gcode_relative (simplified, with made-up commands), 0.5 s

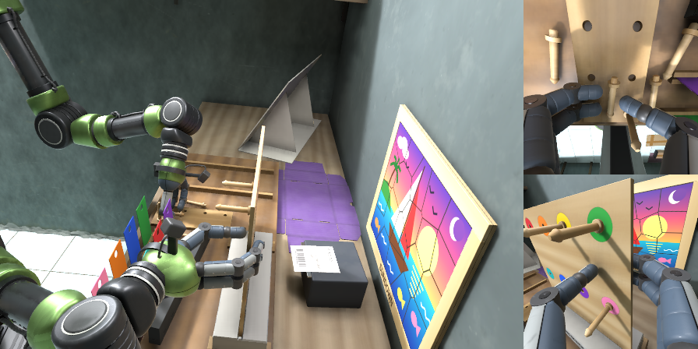R 636 -394 228, 91 41 0, 41 -91 0, 31, tips 0 -25 145, 12 23 147, -12 23 146. L 509 -46 29, 0 0 -100, -27 -96 0, 18, tips 0 18 130, 12 -17 130, -12 -17 130. Base. Camera 565 -845 614, 16 85 -50, 99 -13 9

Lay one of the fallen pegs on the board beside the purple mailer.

T1 G91 G1 X0.0 Y0.0 Z0.0 A0.0 B0.0 C0.0 S30.2
T2 G91 G1 X-0.4 Y-0.3 Z-0.8 A0.0 B0.0 C0.0 S8.8
T2 M100 (thumb) 0.0 -5.5 -0.4
T2 M100 (index) 0.0 4.9 -0.1
T2 M100 (middle) 0.0 5.4 -0.2
